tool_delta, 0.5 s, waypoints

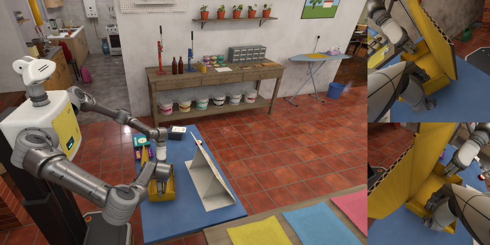R -138 976 764, -4 95 -29, -12 29 95, 20, tips 16 35 134, 24 69 135, 6 74 135, -11 37 111. L -166 991 998, -8 99 12, -17 -13 98, 37, tips 14 -25 134, 25 -77 136, 6 -78 136, -11 -29 85. Base. Camera 1821, 0 54 84, 100 0 0

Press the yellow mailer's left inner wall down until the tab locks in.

R500483517480501500487t500504499i500499500m500500500r500500502 L500508508499502500488t500500500i500500500m500503499r500499501 B500500500
